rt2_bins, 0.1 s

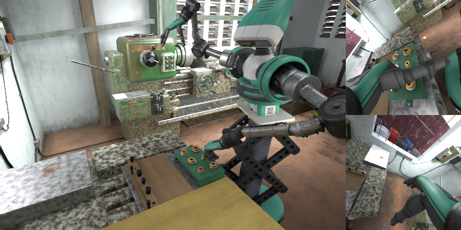R 456 -202 587, 0 0 -100, 100 0 0, 96, tips 15 -12 123, 21 106 124, 4 106 125, -13 107 122, -28 104 102. L 307 210 90, 0 0 -100, -64 77 0, 7, tips 119 -11 57, 20 -31 98, 5 -35 96, -9 -34 97, -21 -38 55. Base. Camera 581 959 683, -9 -90 -42, -99 10 -1

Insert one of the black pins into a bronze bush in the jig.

0 128 128 128 128 128 128 0 128 128 128 128 128 128 128 128 128 128 128 128 128 128 128 130 128 128 128 128 128 154 114 137 150 131 100 147 129 102 148 128 124 108 128 127 131 128 128 128
